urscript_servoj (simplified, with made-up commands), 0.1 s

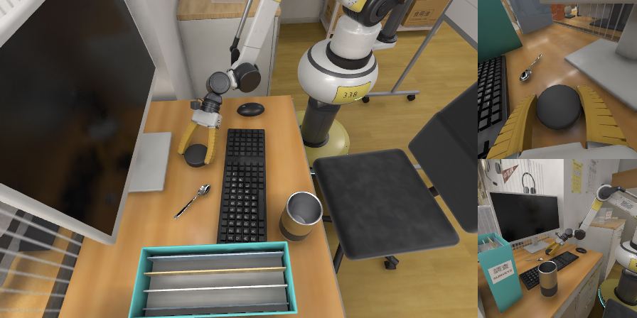R joints 76 61 156 43 52 124, 347 -673 15, 67 -47 -58, -57 -82 0, 81. Torso joints 13. Camera 811 -596 664, -55 9 -83, 20 98 -2
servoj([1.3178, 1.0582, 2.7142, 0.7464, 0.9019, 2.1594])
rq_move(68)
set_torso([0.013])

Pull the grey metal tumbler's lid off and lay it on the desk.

servoj([1.3180, 1.0585, 2.7147, 0.7480, 0.9013, 2.1595])
rq_move(15)
